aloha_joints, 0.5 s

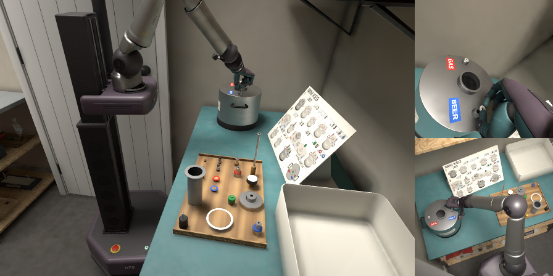R joints 24 34 34 110 61 11 -99, 555 125 993, 10 8 -99, 75 64 12, 2, tips 17 34 107, 18 57 108, 6 45 63, -10 43 56, -22 42 51. Torso joints 734. Base. Camera 285 -992 1394, 9 85 -51, 100 -8 4
[0.417, 0.596, 0.590, 1.924, 1.066, 0.183, -1.730, 0.02, 0.017, 0.034, 0.107, 0.018, 0.057, 0.108, 0.006, 0.045, 0.063, -0.010, 0.043, 0.056, -0.022, 0.042, 0.051, 0.734, 0.000, 0.000, 0.000]

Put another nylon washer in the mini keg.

[0.757, 0.847, 1.023, 1.974, 1.169, -0.078, -2.075, 0.00, 0.018, 0.038, 0.105, 0.019, 0.051, 0.105, 0.006, 0.045, 0.063, -0.011, 0.043, 0.056, -0.022, 0.042, 0.051, 0.735, 0.000, 0.000, 0.000]
